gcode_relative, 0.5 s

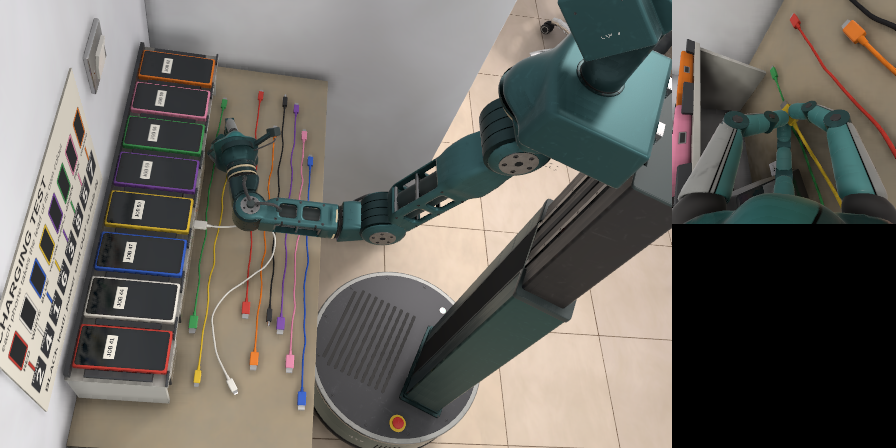R 600 -19 44, 53 -65 -54, -34 42 -84, 6, tips 0 -3 146, 13 8 151, -14 8 152. Base. Camera 205 733 1228, 7 -49 -87, -89 -41 17

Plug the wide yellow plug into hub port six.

G91 G1 X-1.6 Y-5.6 Z6.4 A-1.0 B-3.0 C6.5 S0.0
